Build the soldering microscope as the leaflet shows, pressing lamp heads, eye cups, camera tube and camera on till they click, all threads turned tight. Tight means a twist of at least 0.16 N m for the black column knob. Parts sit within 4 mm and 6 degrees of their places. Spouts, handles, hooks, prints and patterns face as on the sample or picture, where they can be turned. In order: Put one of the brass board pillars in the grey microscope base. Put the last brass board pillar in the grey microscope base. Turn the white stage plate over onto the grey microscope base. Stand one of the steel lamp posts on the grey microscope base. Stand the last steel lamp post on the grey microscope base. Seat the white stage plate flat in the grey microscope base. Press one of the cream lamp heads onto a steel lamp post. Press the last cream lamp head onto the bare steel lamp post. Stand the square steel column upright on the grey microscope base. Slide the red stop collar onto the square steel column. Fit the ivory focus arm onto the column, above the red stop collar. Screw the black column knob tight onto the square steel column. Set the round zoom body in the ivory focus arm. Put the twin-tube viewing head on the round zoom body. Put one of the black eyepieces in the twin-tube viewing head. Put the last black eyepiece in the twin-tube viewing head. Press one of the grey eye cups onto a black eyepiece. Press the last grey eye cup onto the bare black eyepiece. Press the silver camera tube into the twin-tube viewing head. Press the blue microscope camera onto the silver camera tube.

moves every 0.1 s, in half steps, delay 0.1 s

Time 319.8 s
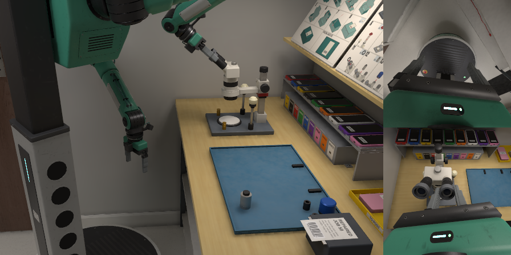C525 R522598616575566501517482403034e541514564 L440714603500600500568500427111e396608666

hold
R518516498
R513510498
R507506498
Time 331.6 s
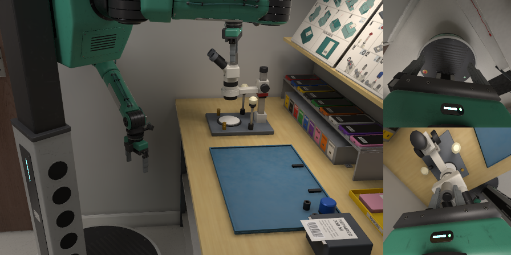C525 R540601624506600501472503404031e553536532 L441714603499600500568501427111e396608666

R499512499
R499516499
R499520499
R501526499
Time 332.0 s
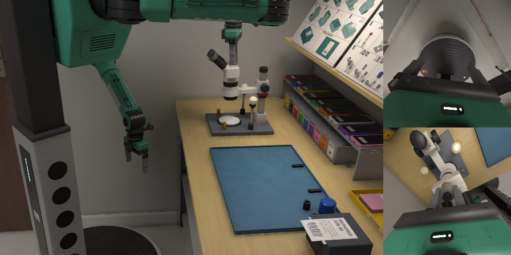C525 R540602625506600502472503404031e553537533 L441714603500600500568501427111e396608666

R501530499
R503534497
R503536497
R503542497
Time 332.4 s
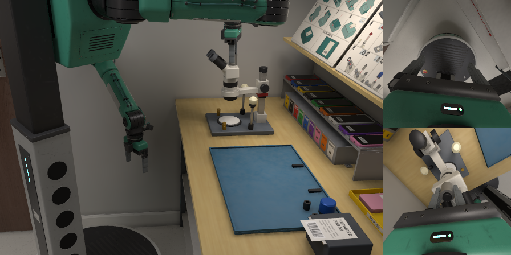C525 R539602625507600501472503404031e553537533 L440714603500600500568501427111e396608666

hold
R503500500
hold
L500498500
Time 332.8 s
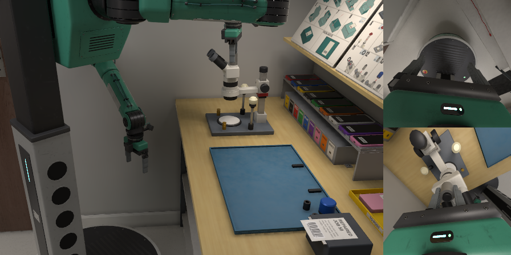C525 R540602625506600501472503404031e553538533 L441714603499600500568501427111e396608665

hold
hold
hold
R499498499500500500500
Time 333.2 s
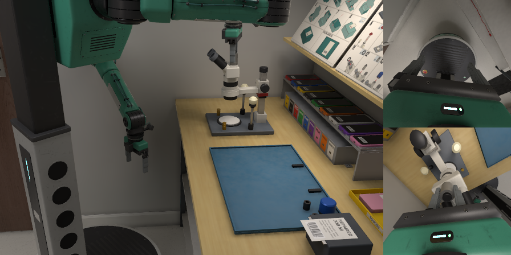C525 R540602625506600501472503404031e553538533 L441714603499600500568501427111e396608666

hold
hold
hold
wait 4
R497498500500500500512
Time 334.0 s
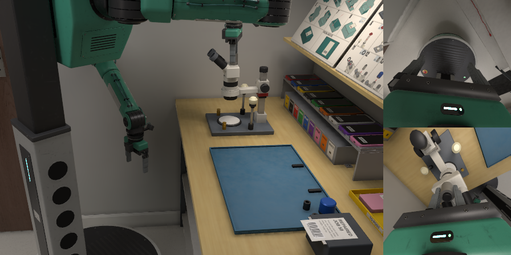C525 R540602625505600501472502404031e553537533 L441714603499600500568501427111e396608666

hold
R497496500
R497482497
R494464494501502499500
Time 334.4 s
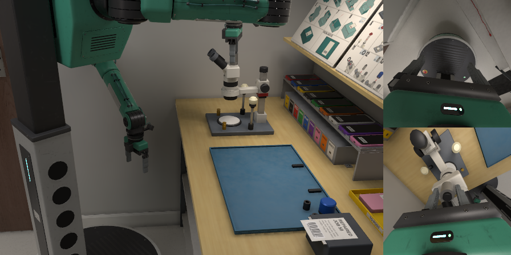C525 R540601625505600501472502404043e553537533 L441714603499600500568501427111e395608666

R496446493
R497438489500500500521
R506452467
R518474440
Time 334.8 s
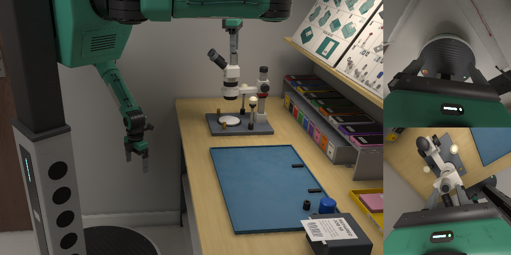C525 R540590623506600502472503404056e554533531 L441714603499600500568501427111e396608666

R532498411e508498413
R538518393e504500394
R541532384499498501500
R541536384
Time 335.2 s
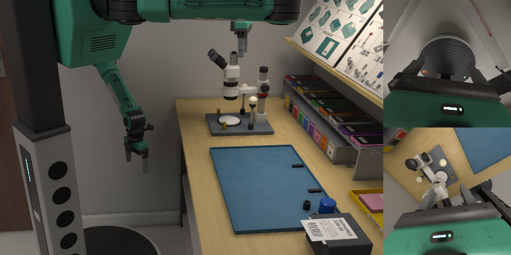C525 R547591603506600502472503404064e555532513 L441714603499600500568501427111e396608666

R539540386
R539544386
R539544389499500501500e470506395
R539546389e466500405
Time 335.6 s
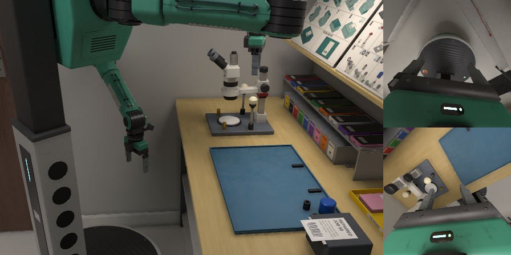C525 R557601578505600501473503404064e551536487 L441714603499600500568501427111e395608666

R538546390499498501500
R539548389
R541546390
R540546391500500500500
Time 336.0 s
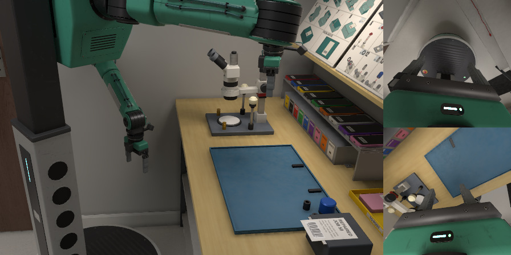C525 R566611553503600501474502404064e543536467 L441714603499600500568501427111e396608666

R538548390
R537548392499500501500
R540548391499498501500
R540548391
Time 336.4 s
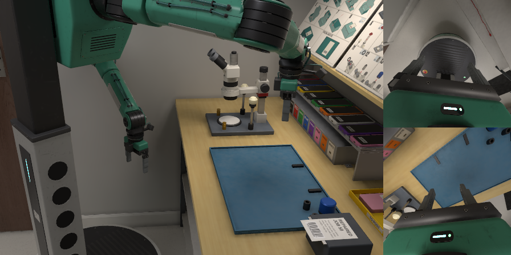C525 R575622530502600501474502403064e533535453 L441714603499600500568501427111e395608666

R540550391500500500500
R540550391
R540550391499500501500
R540550391
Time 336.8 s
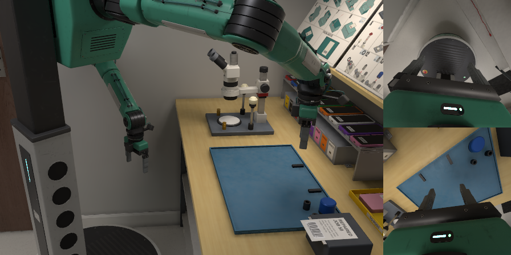C525 R584634506502600501474501403064e527534446 L441714603499600500568501427111e395608666

R538552393500498500500
R537554397
R532556409500500500500
R526558426
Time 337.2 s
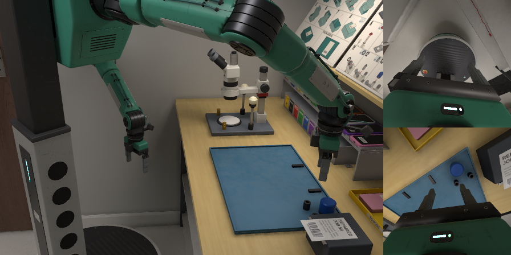C525 R593647483501600501475501403064e527535445 L441714603499600500568501427111e395608666

R514554456
R504546482
R499524499e517508519
Re509500511
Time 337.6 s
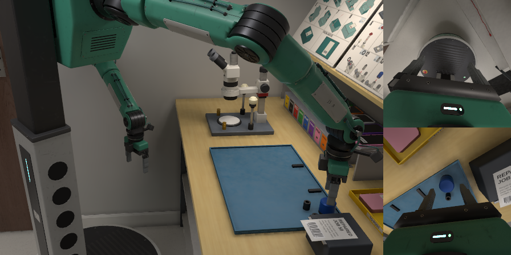C525 R596658474500600501475501403064e531539450 L441714603499600500568501427111e395608666

hold
R496498499
R497500500
R499510501
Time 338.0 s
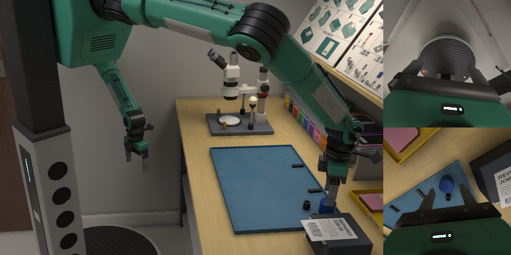C525 R596658474501600501475501403064e531539451 L441714603499600500568501427111e395608666

R499520501
R497530500
R497536500
R497534500
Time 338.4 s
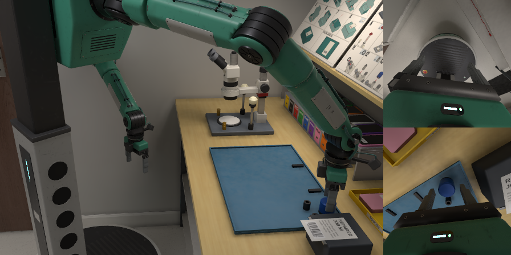C525 R596664474501600501475501403064e533541453 L441714603499600500568501427111e395608666

R497526500
R497512500
hold
hold
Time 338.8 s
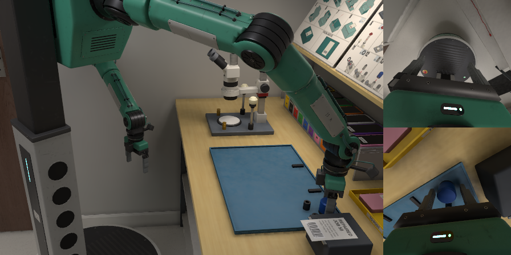C525 R597669474501600501475501403064e535545456 L441714603499600500568501427111e395608666

R496496502500500500460
R497498500500500500460
R497498500500500500460
R497498500500500500490
R497498500500500500490
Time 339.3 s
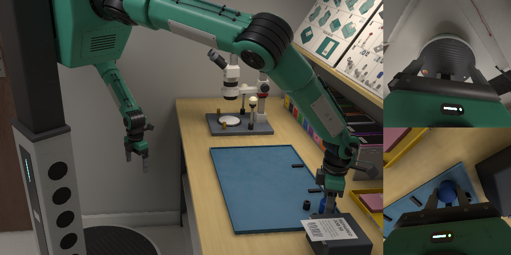C525 R596669474501600501475501403043e535545456 L441714603499600500568501427111e395608666

R497498500500500500490
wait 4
R496476502
R494452506
R488434527
R477430553
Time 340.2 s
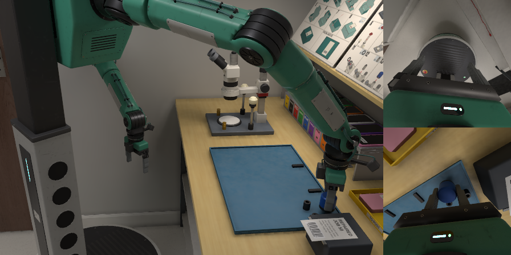C525 R596663475500600501475501403043e534542454 L441714603499600500568501427111e395608666

R467428579
R460428594
R459430602501500499500
R457432603
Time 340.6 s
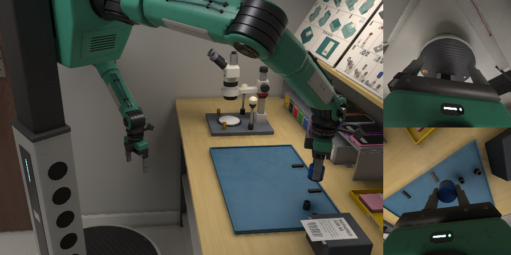C525 R589648493501600501475501403043e529536448 L441714603499600500568501427111e395608666

R457434603
R457434603500502500500
R459434604
R457436603499500499500
